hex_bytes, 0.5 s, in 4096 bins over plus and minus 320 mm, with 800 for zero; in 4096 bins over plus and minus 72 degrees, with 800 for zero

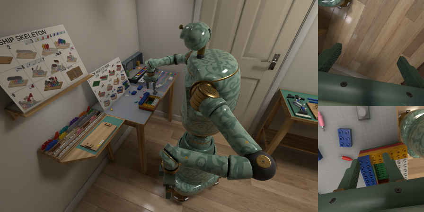R -67 683 1138, -1 100 0, 94 1 -35, 46. L 46 709 352, 0 100 1, -10 1 -100, 110. Base. Camera 792, 0 61 79, 100 0 0

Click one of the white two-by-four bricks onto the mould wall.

B6D8897F97FC80681695E800800800800800800000800800800
